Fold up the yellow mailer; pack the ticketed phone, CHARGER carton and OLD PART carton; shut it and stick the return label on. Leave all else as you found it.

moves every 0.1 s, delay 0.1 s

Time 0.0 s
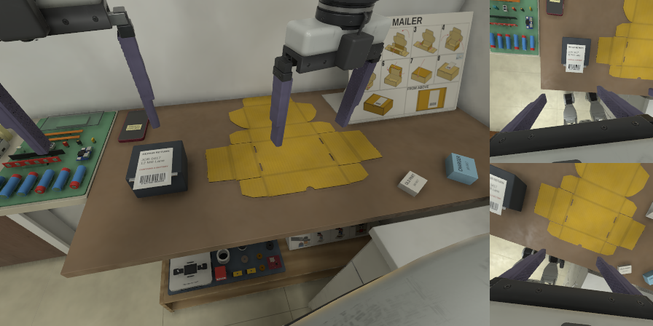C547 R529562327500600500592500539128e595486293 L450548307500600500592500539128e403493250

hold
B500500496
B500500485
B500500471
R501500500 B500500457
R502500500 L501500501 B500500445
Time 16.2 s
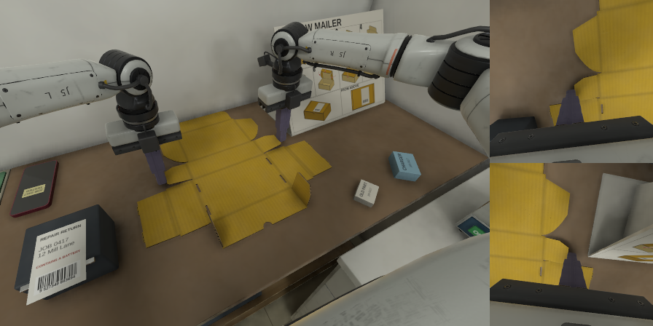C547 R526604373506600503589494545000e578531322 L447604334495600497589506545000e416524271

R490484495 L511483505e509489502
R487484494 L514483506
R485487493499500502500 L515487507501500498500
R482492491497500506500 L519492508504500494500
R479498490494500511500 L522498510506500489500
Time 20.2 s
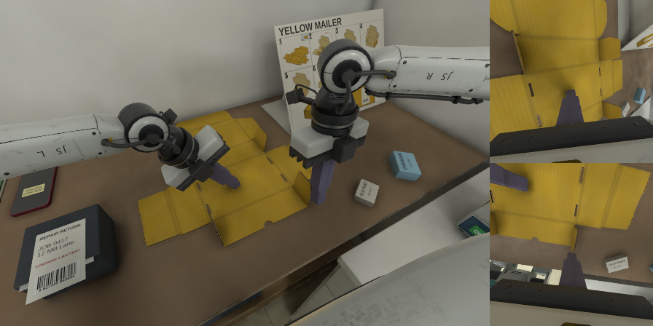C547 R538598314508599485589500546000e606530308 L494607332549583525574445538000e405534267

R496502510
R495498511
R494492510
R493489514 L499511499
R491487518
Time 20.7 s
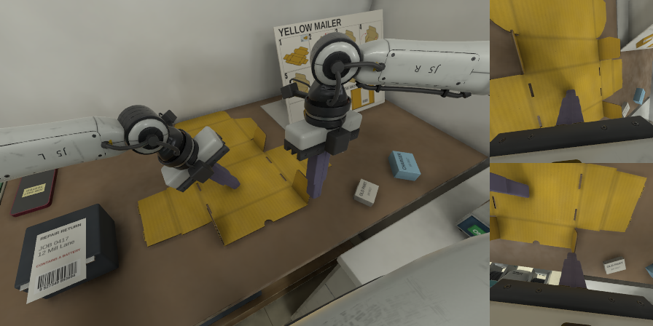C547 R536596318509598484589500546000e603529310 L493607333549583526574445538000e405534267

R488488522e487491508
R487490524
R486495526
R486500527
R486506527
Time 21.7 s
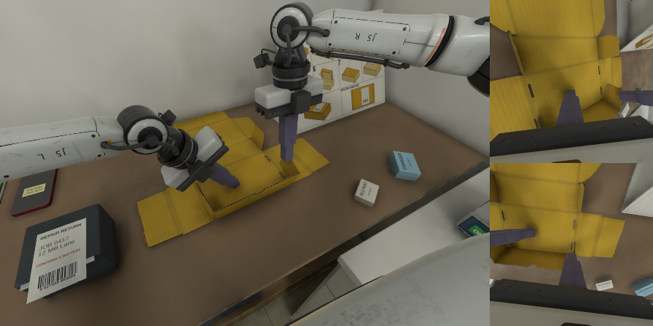C547 R523593341508598485589500545000e585527320 L493607333549583526574444538000e405534267

hold
R502510500
R507504491
R512498482
R515495475e522496490
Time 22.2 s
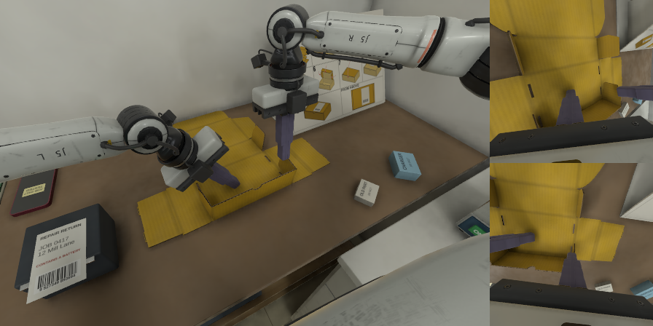C547 R523592341508599485589500545000e585527320 L493607333549583526574444538000e405534267

R514493477e520494490
R504489495502500501500
R492485518506500503500
R483488535508500505500
R480497542508500505500
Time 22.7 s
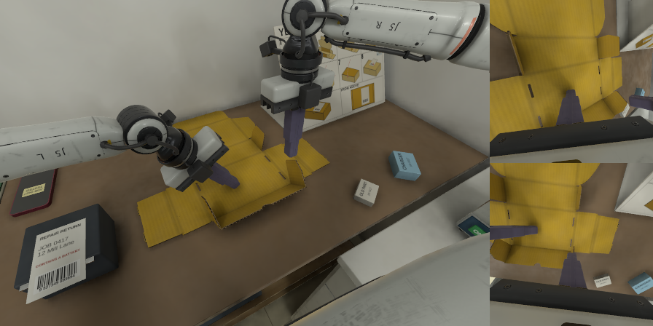C547 R523585342503600494589500545000e590524317 L493607333549583526574444538000e405534267

R479502544508500504500
R478502544508500504500
R478502544509500505500e481498507
R478503544510500505500
R478505544510500504500
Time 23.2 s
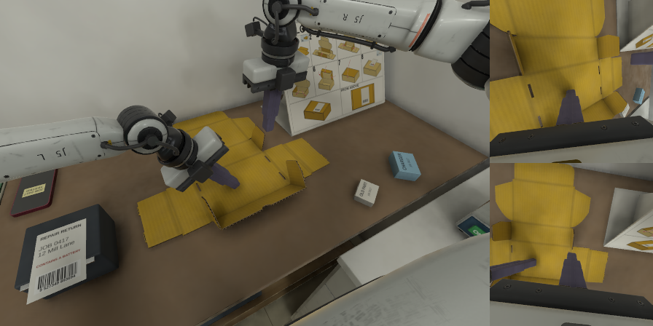C547 R513586363496600507589500545000e581524321 L493607333549583526574444538000e405534267

R480510541509499504500
R486524530509499505500
R492536516509500505500
R499528503506500503500
R504511494
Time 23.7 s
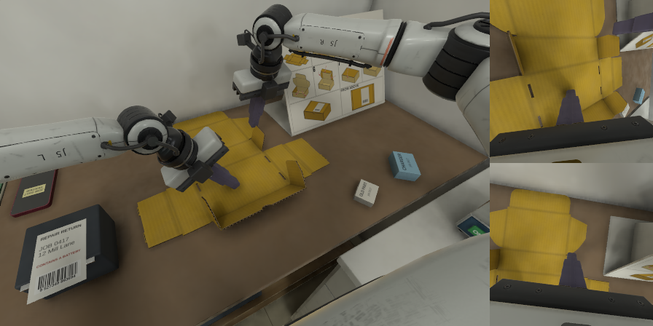C547 R505597378488597523589500546000e576530323 L493607333549583526574444538000e405534267

R506501490
R506496488
R507493486
R510491482
R512491478
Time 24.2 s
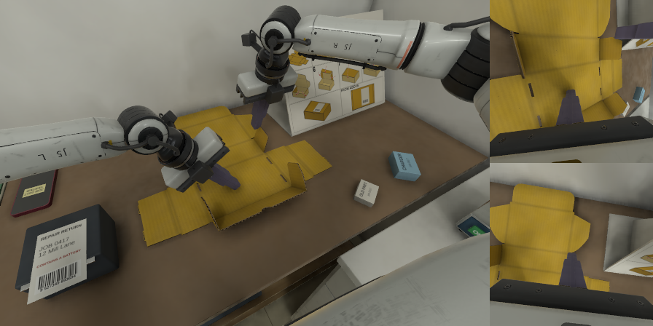C547 R507593374488596525589500546000e581529321 L494607332550583525574444537000e405535267

R513495475
R513499474
R514502473
R514507473
R514512474e517500491
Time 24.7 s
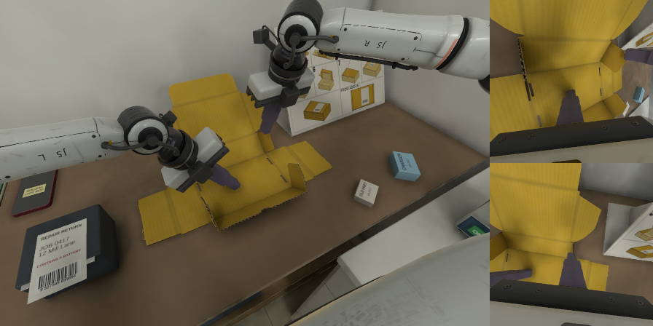C547 R514589360488596525589500546000e592527317 L494607332550583525574444537000e405535267

R512516477
R511519480
R509518484
R507516488
R505514493
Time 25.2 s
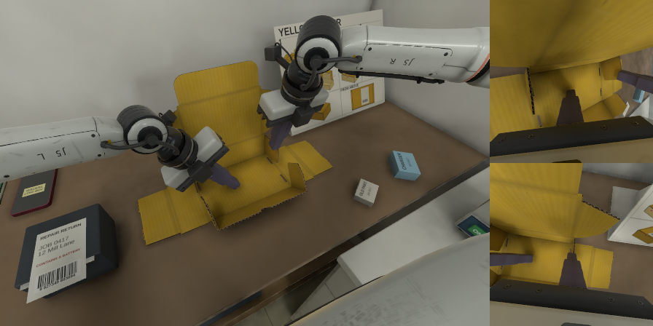C547 R518593351488596525589500546000e598528313 L493607332550583525574444537000e405535268

hold
hold
hold
L498492497497500504500
L497473494495500508500
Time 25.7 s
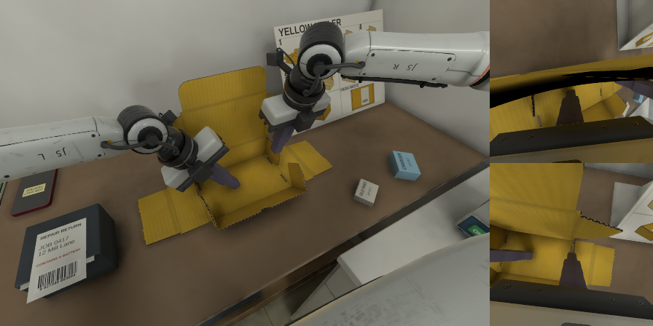C547 R519594350488596524589500546000e599528313 L493606331548585524575447538000e405533267

L497461493494500512500
L496463489492500516500
L493471482491500517500
L490479475491500517500
L487485471492500517500
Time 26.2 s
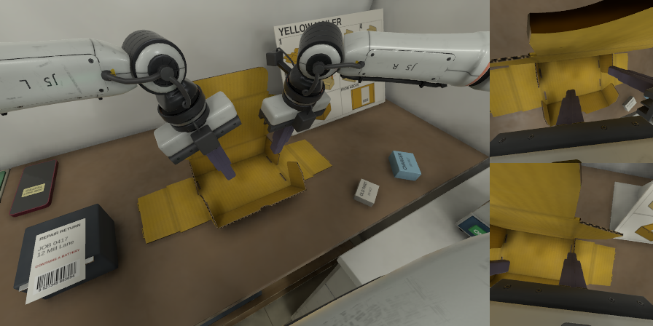C547 R518595350488596524589500546000e599528312 L490588323523597511586475544000e415515269

L485491468492500516500e515475498
L480498467492500514500
L477504469493500511500
L484509481496500506500
L494512496
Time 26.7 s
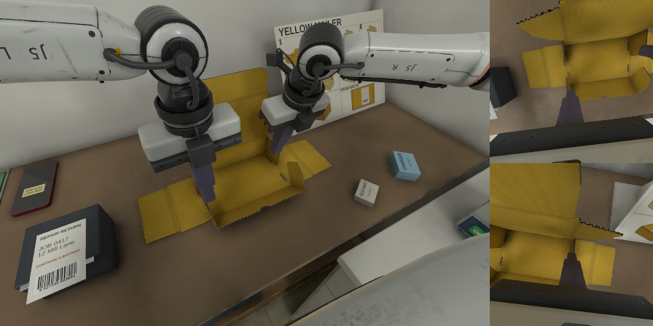C547 R519595350488596524589500546000e599528313 L480587307501600500589499546000e418507267

L496510509
L494506516
L492507518
L493508518
L494508517
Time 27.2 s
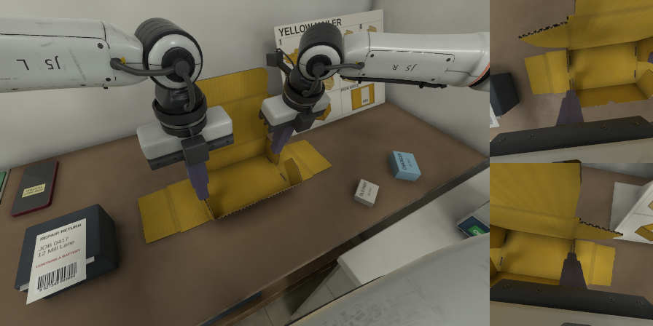C547 R518595350488596524589500546000e599528313 L477591314500600500589500546000e418510269

L494508516
L494510515
R502507498 L495511514
L496511511
R502506498 L497510507
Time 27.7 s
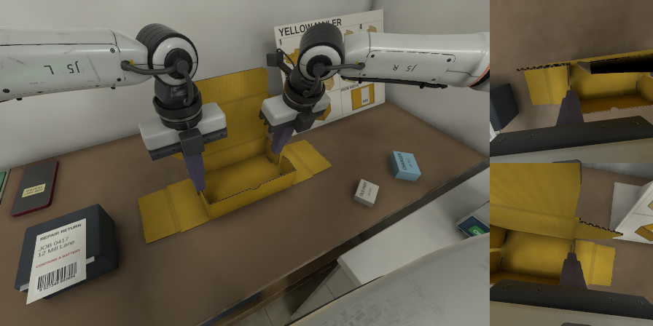C547 R519595350488596524589500546000e599528312 L474594321500600500589500546000e420514271

R502499499 L498508504
R502493499498501499536 L499507502
R503491497495501498500 L500508501
R505495494492500496500
R504498496494500497500 L500508500
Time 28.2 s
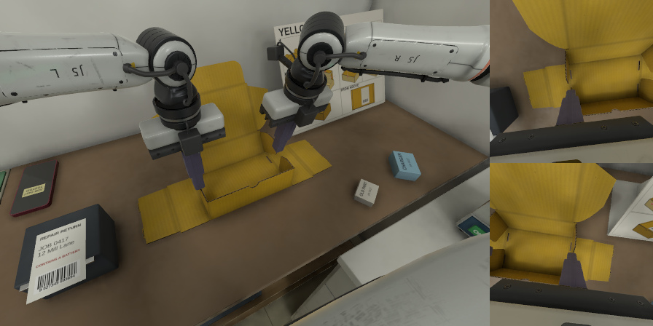C547 R520592349490598520589500545004e598527313 L474595322501600500589500546000e420515271

R501500499497500499500
hold
R500503500
R501515499
R501528498
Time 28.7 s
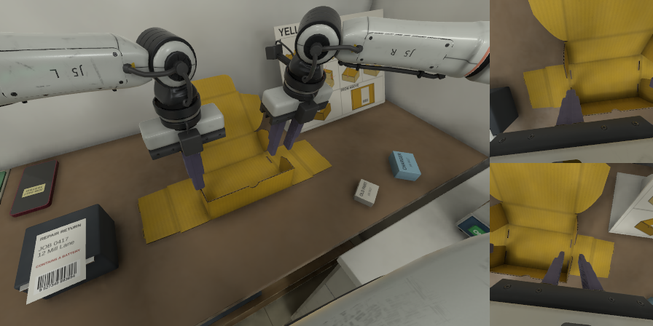C547 R520594347492598515589500545036e597528313 L474595322501600500589500546000e420515271

R501533497
R500532498
R500525499
R500516500
R500508500
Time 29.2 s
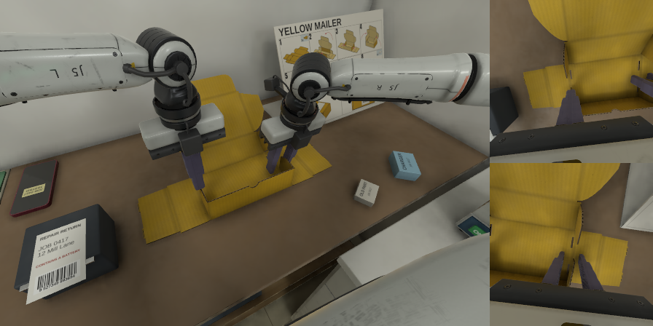C547 R521607346492598516589500545036e597533314 L474595322501600500589500546000e420515271

hold
R501506500499500499464
hold
hold
R500506500500500500500
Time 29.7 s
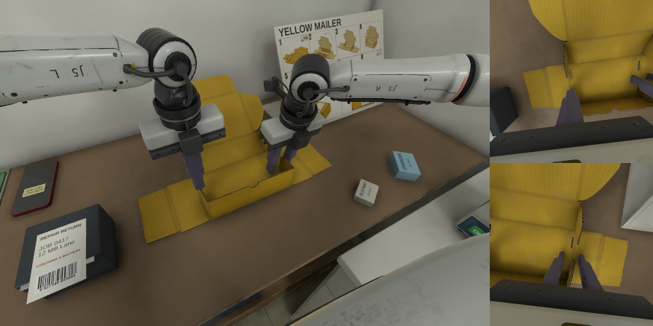C547 R520607346492598516589500545015e597533314 L474595322501600500589499546000e420515272

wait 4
R500501501
hold
hold
hold
R500501501500500500518
hold
hold
hold
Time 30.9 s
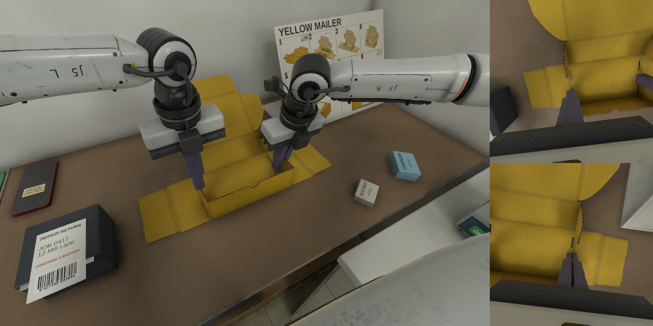C547 R521607346492598516589500545002e597533314 L474595322501600500589500546000e420515271

hold
hold
R500495500
R500481500
R500468500500500500480
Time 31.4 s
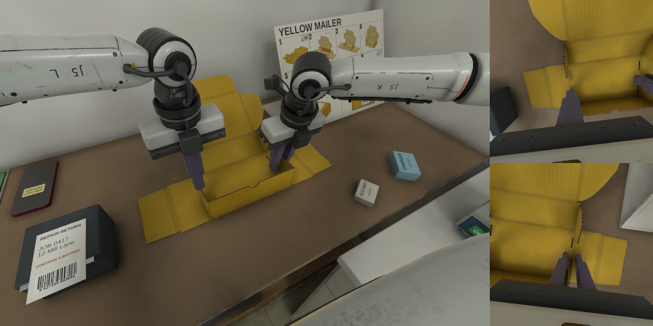C547 R521605346492598516589500545020e597532314 L474595322501600500589500546000e420515271

R500461500
R498461505
R493467516501500501500
R488476526503500501500
R485489534503500501500
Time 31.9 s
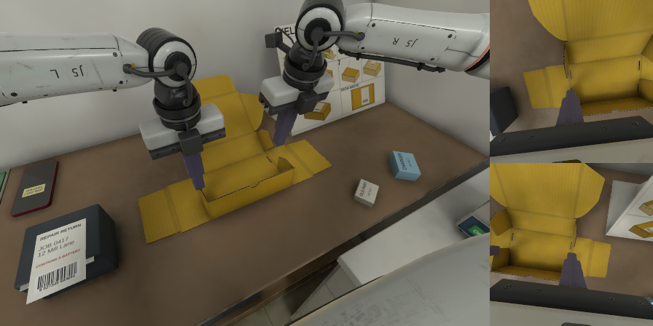C547 R518585352491598518589500545000e594526315 L474595322501600500589500546000e420515271

R484500537503500502500e482497509
R485510536504500502500
R487514530504499501500
R493516516
R500512501501500501500
